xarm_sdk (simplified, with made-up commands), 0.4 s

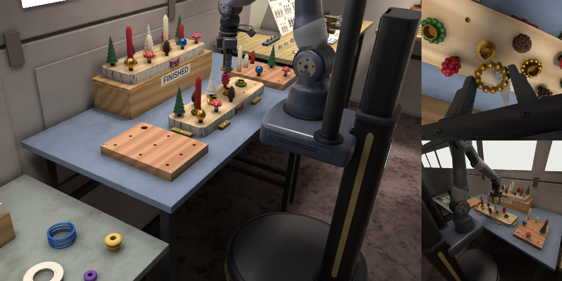R 404 -50 156, 0 1 -100, -61 80 1, 48. Base. Camera -281 1282 680, 42 -76 -49, -86 -50 4
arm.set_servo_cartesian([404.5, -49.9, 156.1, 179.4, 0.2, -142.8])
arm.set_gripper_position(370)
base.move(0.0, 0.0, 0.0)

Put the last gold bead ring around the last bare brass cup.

arm.set_servo_cartesian([399.3, -63.7, 89.7, 179.9, 0.0, -141.8])
arm.set_gripper_position(294)
base.move(0.0, -0.1, 0.0)
